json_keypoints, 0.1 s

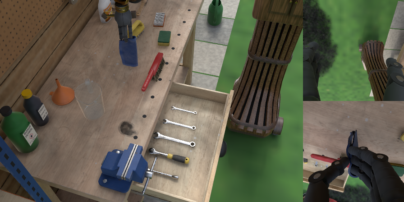R 465 -702 379, 6 2 -100, -92 -38 -6, 1, tips 0 -17 145, 23 0 145, 0 2 147, -23 -1 145. L 435 370 454, 0 0 -100, 0 -100 0, 126, tips 0 76 145, 23 -74 147, 0 -74 147, -23 -74 147. Camera 1517 -176 1350, -58 -23 -78, -32 95 -5
{"right": {"points": [457.9, -704.6, 498.9, 474.8, -698.1, 379.8, 455.0, -706.2, 378.4], "thumb": [0.0, -17.0, 144.6], "index": [23.0, -0.1, 145.2], "middle": [0.0, 2.1, 147.1], "ring": [-23.0, -1.3, 145.3]}, "left": {"points": [435.5, 369.9, 574.0, 435.4, 296.9, 454.0, 435.5, 443.0, 454.0], "thumb": [0.0, 75.7, 144.9], "index": [23.0, -74.1, 146.5], "middle": [0.0, -74.1, 146.5], "ring": [-23.0, -74.1, 146.5]}}

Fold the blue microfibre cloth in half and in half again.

{"right": {"points": [436.3, -725.1, 492.3, 446.1, -715.7, 372.6, 427.5, -723.2, 372.2], "thumb": [0.0, -13.2, 143.3], "index": [23.0, 0.5, 145.0], "middle": [0.0, -2.9, 145.0], "ring": [-23.0, -1.6, 145.2]}, "left": {"points": [435.7, 370.0, 573.8, 435.7, 297.0, 453.8, 435.7, 443.1, 453.8]}}
